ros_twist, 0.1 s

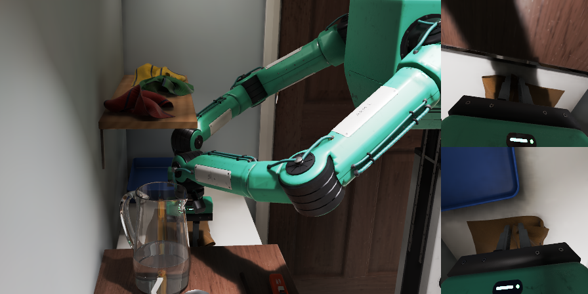R 592 -156 18, 0 0 -100, -100 0 0, 18. L 593 70 18, 1 0 -100, 100 1 1, 17. Base. Camera 639 1175 618, -10 -95 -30, -99 10 2

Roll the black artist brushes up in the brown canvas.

right_twist: {linear: {x: -0.003, y: -0.001, z: 0.000}, angular: {x: 0.00, y: 0.00, z: 0.00}}
right_gripper: {position: 0.013}
left_twist: {linear: {x: -0.008, y: 0.002, z: 0.001}, angular: {x: 0.01, y: 0.02, z: 0.00}}
left_gripper: {position: 0.013}
cmd_vel: {linear: {x: 0.000, y: 0.000}, angular: {z: 0.00}}
